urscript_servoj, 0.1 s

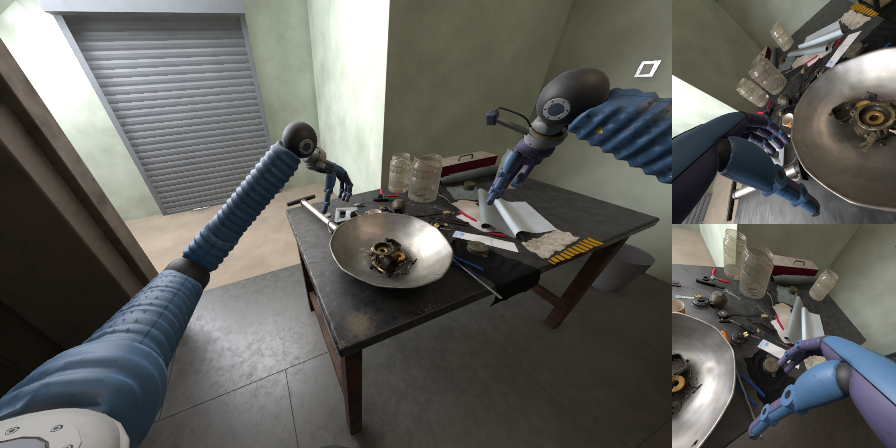R joints 95 35 -64 100 -111 98 -102, 778 -93 270, -15 26 -95, 95 -24 -22, 83, tips 15 -10 143, 24 89 142, 6 88 142, -9 31 71. L joints 62 47 -25 113 60 -98 22, 725 329 208, 0 0 -100, -95 30 1, 84, tips 15 11 144, 23 -88 142, 6 -89 142, -10 -89 137. Torso joints 238. Camera 146 40 539, 75 38 -54, 42 -91 -6
servoj([1.6540, 0.6129, -1.1155, 1.7467, -1.9400, 1.7022, -1.7829]) # right
rq_move(72) # right
set_thumb([0.015, -0.010, 0.143]) # right
set_index([0.024, 0.089, 0.142]) # right
set_middle([0.006, 0.088, 0.142]) # right
set_ring([-0.009, 0.031, 0.071]) # right
servoj([1.0770, 0.8195, -0.4422, 1.9740, 1.0441, -1.7025, 0.3834]) # left
rq_move(70) # left
set_thumb([0.015, 0.011, 0.144]) # left
set_index([0.023, -0.088, 0.142]) # left
set_middle([0.006, -0.089, 0.142]) # left
set_ring([-0.010, -0.089, 0.137]) # left
set_torso([0.238])

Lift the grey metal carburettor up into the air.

servoj([1.6344, 0.6064, -1.0907, 1.7426, -1.8991, 1.7112, -1.6885]) # right
rq_move(81) # right
set_thumb([0.015, -0.006, 0.141]) # right
set_index([0.024, 0.088, 0.142]) # right
set_ring([-0.009, 0.031, 0.070]) # right
servoj([1.0923, 0.7444, -0.4951, 1.9386, 1.0205, -1.6693, 0.3457]) # left
rq_move(80) # left
set_thumb([0.015, 0.006, 0.142]) # left
set_index([0.023, -0.087, 0.142]) # left
set_middle([0.006, -0.087, 0.142]) # left
set_ring([-0.010, -0.088, 0.137]) # left
